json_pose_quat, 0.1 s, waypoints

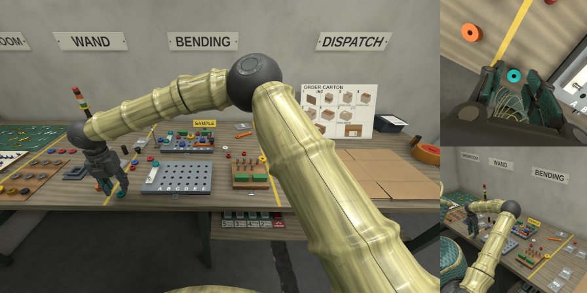R 491 441 831, 0 0 -100, 36 -93 0, 43. Base. Head 7 37. Camera 137 11 1321, 79 10 -60, 12 -99 0
{"arm": {"position": [0.491, 0.441, 0.831], "rotation": [0.001, -0.983, -0.183, -0.002], "gripper": 0.043}, "base": [0.000, 0.000, 0.000], "head": [0.121, 0.644]}

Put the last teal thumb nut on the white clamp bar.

{"arm": {"position": [0.491, 0.441, 0.826], "rotation": [0.002, -0.984, -0.181, -0.002]}}
